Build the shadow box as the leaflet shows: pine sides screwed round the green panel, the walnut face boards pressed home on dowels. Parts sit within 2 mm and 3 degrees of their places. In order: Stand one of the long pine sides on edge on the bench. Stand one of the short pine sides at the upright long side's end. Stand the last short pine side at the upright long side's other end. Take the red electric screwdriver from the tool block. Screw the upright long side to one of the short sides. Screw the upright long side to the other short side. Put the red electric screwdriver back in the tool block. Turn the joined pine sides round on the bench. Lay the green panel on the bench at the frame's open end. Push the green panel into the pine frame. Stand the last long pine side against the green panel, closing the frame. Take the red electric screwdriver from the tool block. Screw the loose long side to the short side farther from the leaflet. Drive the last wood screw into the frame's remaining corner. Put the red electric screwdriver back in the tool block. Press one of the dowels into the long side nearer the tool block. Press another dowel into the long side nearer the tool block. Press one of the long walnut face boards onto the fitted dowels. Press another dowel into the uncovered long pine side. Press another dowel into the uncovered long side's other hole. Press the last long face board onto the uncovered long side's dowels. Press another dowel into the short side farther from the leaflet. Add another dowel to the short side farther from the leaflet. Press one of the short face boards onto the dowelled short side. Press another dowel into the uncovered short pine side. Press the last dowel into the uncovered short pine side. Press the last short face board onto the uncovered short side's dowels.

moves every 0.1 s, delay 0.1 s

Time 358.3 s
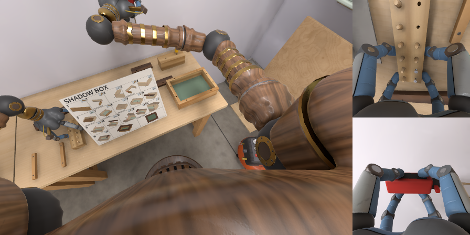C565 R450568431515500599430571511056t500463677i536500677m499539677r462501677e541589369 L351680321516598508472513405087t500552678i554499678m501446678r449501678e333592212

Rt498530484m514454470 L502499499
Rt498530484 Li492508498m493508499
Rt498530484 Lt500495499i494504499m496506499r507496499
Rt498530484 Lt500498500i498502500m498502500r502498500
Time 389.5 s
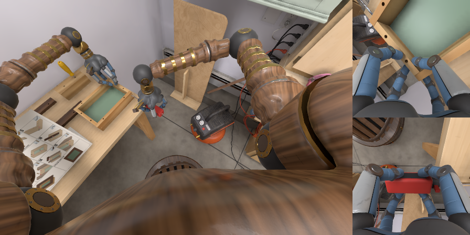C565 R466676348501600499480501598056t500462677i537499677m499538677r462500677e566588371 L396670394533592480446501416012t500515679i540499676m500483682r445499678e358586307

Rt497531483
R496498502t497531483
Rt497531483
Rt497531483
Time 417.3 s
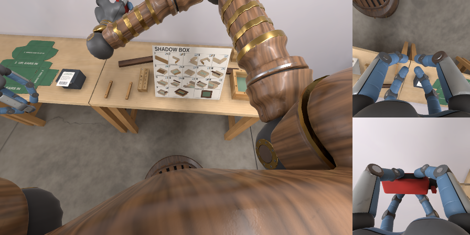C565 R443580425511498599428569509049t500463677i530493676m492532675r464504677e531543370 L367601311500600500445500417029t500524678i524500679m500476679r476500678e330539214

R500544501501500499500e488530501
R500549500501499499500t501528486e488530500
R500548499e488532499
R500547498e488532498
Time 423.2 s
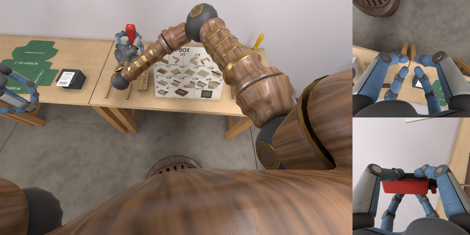C565 R442619425510497599428569509049t500463677i530492675m492532674r464503677e523568369 L368601311500600499448499415029t500524678i524500679m500476679r476500678e330538214

R502482503490505513500t501529485e507494502 L505499503497492500500
R502493503489505513500t501529485 L504499503498492500500
R502498502490505513500t501529485 L504499503498492500500
R502499500490505514500t501529485 L504499503497492500500
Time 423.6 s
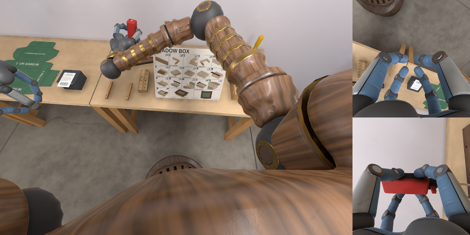C565 R442616427517517597416553506049t500463677i530492675m492532674r464503677e528568370 L369603313501600495461495408029t500524678i524500679m500476679r476500678e330536220

R501497499490505514500t501529485 L504498503497491500500
R501497498490505514500t501529485 L505499502498491500500
R500496497490505513500t501529485 L505499502498492500500
R498496495490506513500t501529484 L504499503497492500500
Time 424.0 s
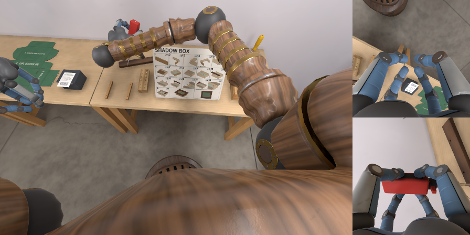C565 R442616426519536591407535506049t500463677i530492675m492532674r464503677e531572371 L371603314502600491473491404029t500524678i524500679m500476679r476500678e330534224

R497495493490506514500t501529484e500506500 L504499503497492500500
R497496492490506514500t501529484 L504499503498491500500e503494511
R497494491491506513500t501529485 L504498502498491500500
R497494489491507513500t501529485 L505498502498492500500
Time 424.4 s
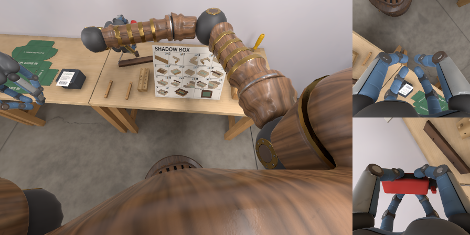C565 R440613423518553583402516511049t500463677i530492675m492532674r464503677e532574371 L372601316503599487486487402029t500524678i524500679m500476679r476500678e331529228

R497496488491508513500t501529485 L504499502497492500500
R497496487491508513500t501529485 L504499503497492500500
R497496486492509513500t501529485e498503499 L504499503498492500500
R498497484492510513500t501529485e497496500 L504499502498491500500
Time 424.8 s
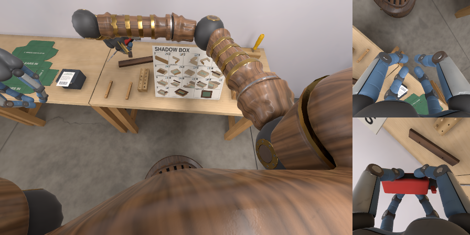C565 R438613418516566573402500521049t500463677i530492675m492532674r464503677e531577370 L373601317505598483497484401029t500524678i524500679m500476679r476500678e332528231

R499496482493510513500t501529485e497494500 L504499502497491500500
R499496481493511512500t501529485e498494500 L505499503497492500500
R500497481493512512500t501529485e499491501 L505499503498492500500
R500498481493512511500t501529485e500491501 L504499502498492500500
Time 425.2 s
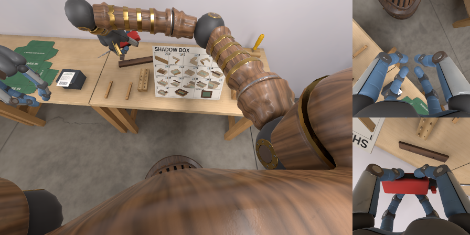C565 R437612409513578562410483540049t500463677i530492675m492532674r464503677e531574370 L375601319508598480512479403029t500524678i524500679m500476679r476500678e332526235

R500496480493512511500t501529485e497493500 L504498502498491500500
R500496479493513511500t501529485e498494500 L504499502497491500500
R500495479493513510500t501529484e500490501 L504499502497492500500
R500494479492513510500t501529484e500490501 L504499503498492500500
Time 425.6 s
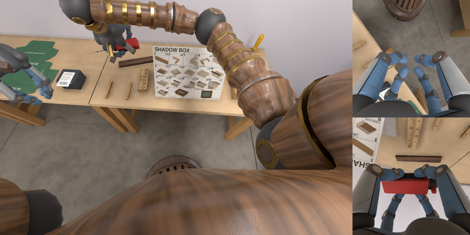C565 R436612400511585551423474559049t500463677i530492675m492532674r464503677e531571371 L376601320511597477524475406029t500524678i524500679m500476679r476500678e333525238

R500493478492513509500t501529484e501490501 L504499503498492500500
R501492477492513509500t501529485m506462475e501489501 L504499502497492500500
R502492477492514509500t501529485e502489501 L504499502497492500500
R503491477492514508500t501529484e503490501 L504498503498491500500
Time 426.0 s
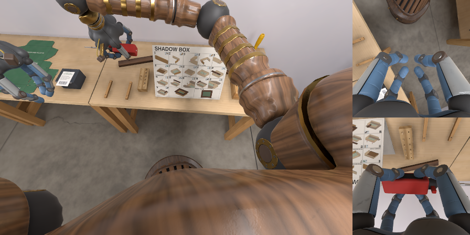C565 R436609389507592539441473576049t500463677i530492675m492532674r464503677e533566371 L377601322514596474536471411029t500524678i524500679m500476679r476500678e334523241

R506493475492514507500t501529484e508486502 L504499502498491500500
R509492473491514507500t501529484e512480503 L504499502497492500500
R514491471491515506500t501529485e516476502 L505499502497492500500
R518491469491515505500t501529485e518474502 L505499503498492501500
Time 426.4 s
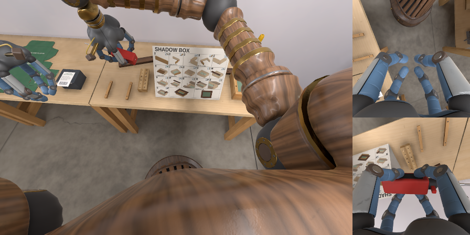C565 R439607377504597526463478590049t500463677i530492675m492532674r464503677e538558372 L378601323518595473547467418029t500524678i524500679m500476679r476500678e334522243

R522490467491515504500t501529485e522469501 L504499502498493500500
R526489465491515504500t501529484e528463500 L503498501499494500500
R529490464491515503500t501529484e526472499 L502500500499496500500
R531489465490516501500t501529485r544490471e525488500
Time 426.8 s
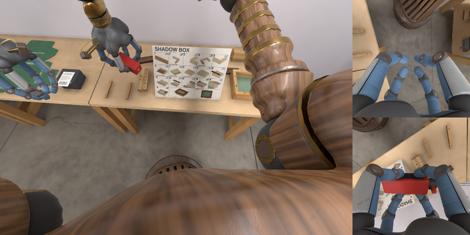C565 R449604362503599513486488598049t500463677i530492675m492532674r464503677e549544372 L379601324520594472554465424029t500524678i524500679m500476679r476500678e335522244

R532488465490516501500t501529485e524501501
R533488466491516500500t501529485e525502501
R530489470493514500500t501529484e522501500
R524490475494511500500t501529484e517499499
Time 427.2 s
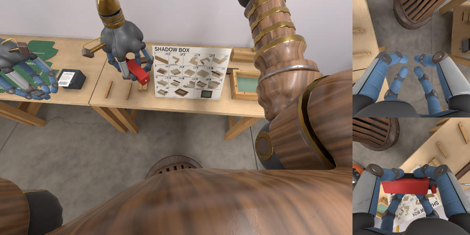C565 R462599347503600500510500599049t500463677i530492675m492532674r464503677e560543372 L379601324520594472554465424029t500524678i524500679m500476679r476500678e334522245

R515494484496507499500t501529485
Rt501529485
Rt501529485
R501498500499499500500t501529484
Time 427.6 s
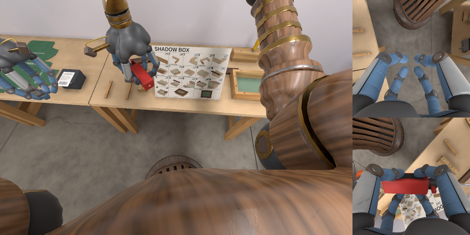C565 R465598343503600497516503599049t500463677i530492675m492532674r464503677e562543372 L379601324520594472554465424029t500524678i524500679m500476679r476500678e334522245

Rt501529484
Rt501529485
Rt501529485
Rt501529484
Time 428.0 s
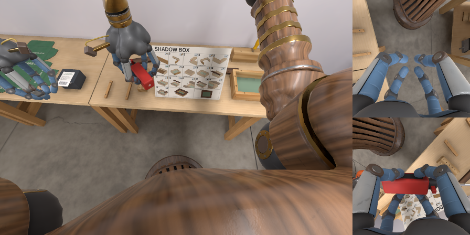C565 R465598343503600496516504599049t500463677i530492675m492532674r464503677e563543372 L379601324520594472554465424029t500524678i524500679m500476679r476500678e334522245

R501499499t501529484
Rt501529484m506463475
R502499499t501529484
Rt501529485
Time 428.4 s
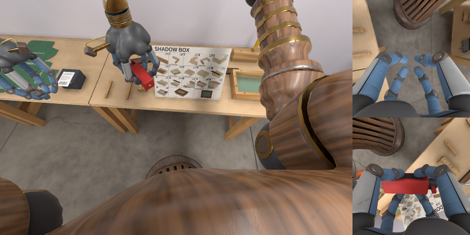C565 R465598343503600496516504599049t500463677i530492675m492532674r464503677e563543372 L379601324520594472554465424029t500524678i524500679m500476679r476500678e334522245

Rt501529485
Rt501529484 B500499498
Rt501529484 B500494491
Rt501529484 B501488480
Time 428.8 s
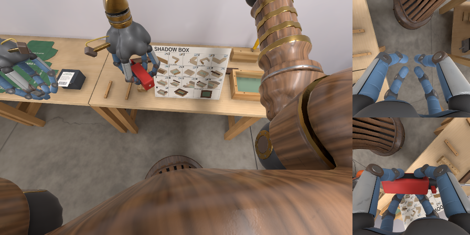C565 R466598343504600496516503599049t500463677i530492675m492532674r464503677e564543373 L379601324520594472554465424029t500524678i524500679m500476679r476500678e335522245

Rt501529484 B501480468
Rt501529484 B501473456
Rt501529484 B501467446
Rt501529484 B501463439
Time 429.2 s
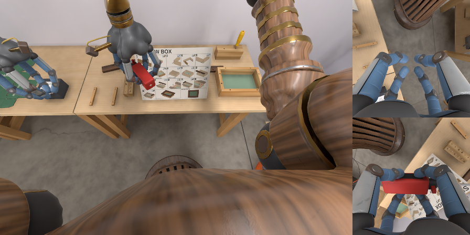C565 R467598343504600496516503599049t500463677i530492675m492532674r464503677e560543373 L380601324520594472554465424029t500524678i524500679m500476679r476500678e334522241

Rt501529484 B501459433
R500498497t501529484 B501457428
Rt501529484 B500456425
Rt501529484 B500455424
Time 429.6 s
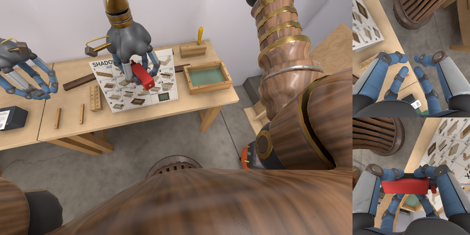C565 R466598343503600496516504599049t500463677i530492675m492532674r464503677e563543372 L379601324520594472554465424029t500524678i524500679m500476679r476500678e335522244

Rt501529484 B501456426
Rt501529484 B501458430
Rt501529484 B500461435
Rt501529484 B501465442
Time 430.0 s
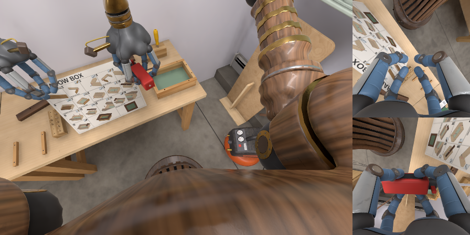C565 R465598342503600496516504599049t500463677i530492675m492532674r464503677e562543371 L379601324520594471554465424029t500524678i524500679m500476679r476500678e334522244

Rt501529484 B501471451
Rt501529484 B501478462
Rt501529484 B501485473
Rt501529484 B501492485
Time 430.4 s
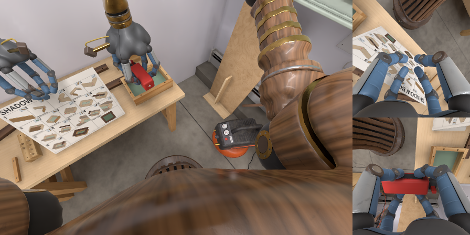C565 R465598343503600496516504599049t500463677i530492675m492532674r464503677e559543372 L379601324520594471555465424029t500524678i524500679m500476679r476500678e332522242

Rt501529484
Rt501529484
Rt501529484
Rt501529484
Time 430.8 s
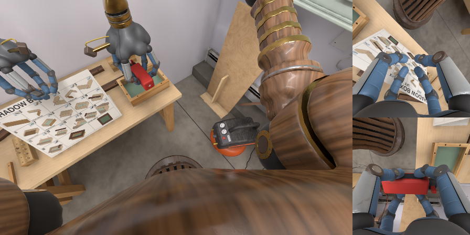C565 R465598343503600496516504599049t500463677i530492675m492532674r464503677e563543372 L379601324520594472554465424029t500524678i524500679m500476679r476500678e335522245

Rt501529484
Rt501529484
Rt501529484
Rt501529484
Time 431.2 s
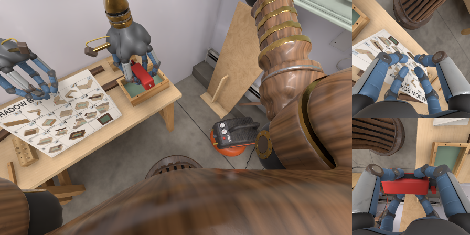C565 R465598343503600496516504599049t500463677i530492675m492532674r464503677e562543372 L379601324520594472554465424029t500524678i524500679m500476679r476500678e334522245

Rt501529484
Rt501529484
Rt501529484 Lt500516500i499500500m500491499r502500500
Rt501529484
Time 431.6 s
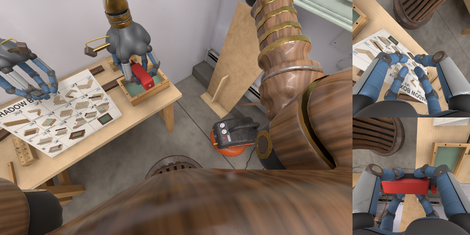C565 R465598343503600496516504599049t500463677i530492675m492532674r464503677e563543372 L379601324520594472554465424035t500528679i524500679m500474678r476500678e334522245

Rt501529484 Lt500514500m500491499
Rt501529484 Li499500500m500490499
Rt501529484 Lm500489500
Rt501529484 Lm500487501
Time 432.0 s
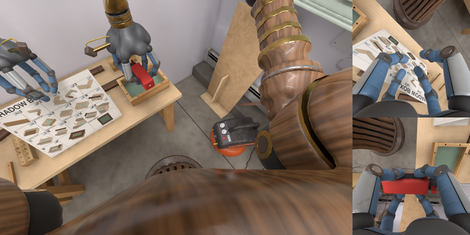C565 R465598343503600496516504599049t500463677i530492675m492532674r464503677e563543372 L379601324520594472554465424059t500542679i523500679m500464677r478500678e334522245

Rt501529484 Lm500486501
Rt501529484 Lm500487501
Rt501529484 Lm500492501
Rt501529485
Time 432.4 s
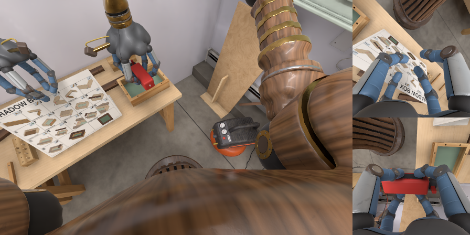C565 R465598343503600496516504599049t500463677i530492675m492532674r464503677e563543372 L379601324520594472554465424076t500542679i522500679m500447679r478500678e334522245

Rt501529485
Rt501529485
Rt501529485
Rt501529485
Rt501529485
Rt501529485 L502499500
Rt501529485
